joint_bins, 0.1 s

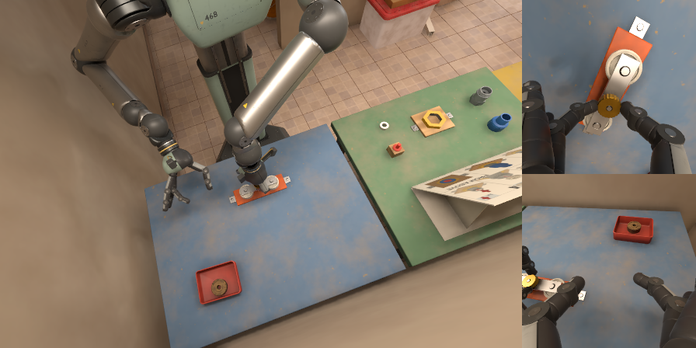R joints -46 36 12 138 -10 -36 130, 424 -322 147, 82 6 -57, 8 -100 0, 62, tips 0 -41 145, 23 102 129, 0 39 146, -23 99 132. L joints 90 -17 -121 72 -60 9 12, 460 -136 68, 0 0 -100, 98 20 0, 25, tips 0 23 145, 23 -89 140, 0 -20 146, -23 -81 144. Torso joints 854. Base. Camera 799 -196 903, -40 9 -91, 45 88 -11

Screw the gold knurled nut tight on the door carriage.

128 128 128 129 128 128 129 128 128 128 128 128 128 128 128 128 128 128 128 128 129 129 128 130 129 128 86 21 128 128 128 128 128 128 128 128 128 128 128 128 127 128 128 128
